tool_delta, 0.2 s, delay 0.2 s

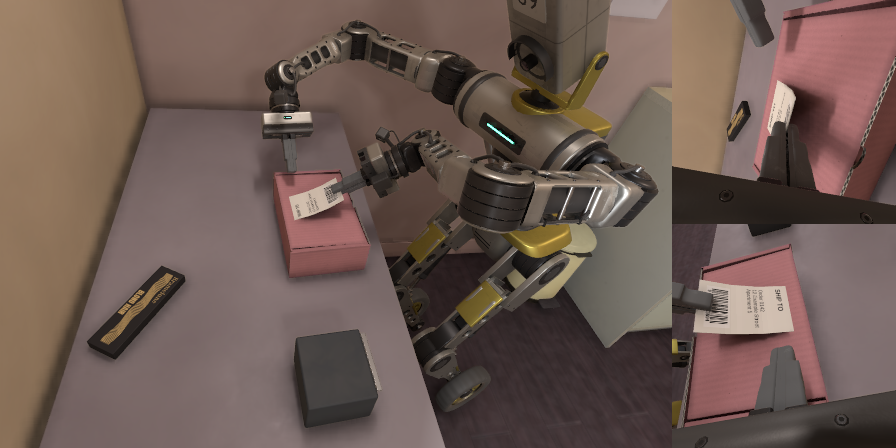R -37 552 750, 19 67 -72, -97 1 -25, 0. L 69 551 685, -84 54 -10, 53 84 13, 0. Base. Camera 676, 8 69 72, 99 -12 0

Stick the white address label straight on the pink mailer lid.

R500500500500500500501 L500528507500500500499 B500500500
